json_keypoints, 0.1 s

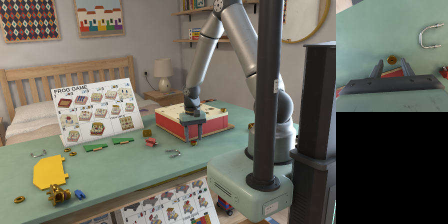R 416 63 34, 0 0 -100, 25 97 0, 50. Base. Camera -510 645 502, 86 -43 -29, -46 -88 -7
{"arm": {"points": [416.5, 63.2, 153.6, 407.1, 29.5, 33.7, 424.8, 96.8, 33.6]}, "base": [0.0, 0.0, 0.000]}

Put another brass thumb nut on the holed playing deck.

{"arm": {"points": [416.2, 63.2, 140.6, 407.1, 29.5, 20.7, 424.8, 96.8, 20.6]}, "base": [0.0, 0.1, 0.000]}
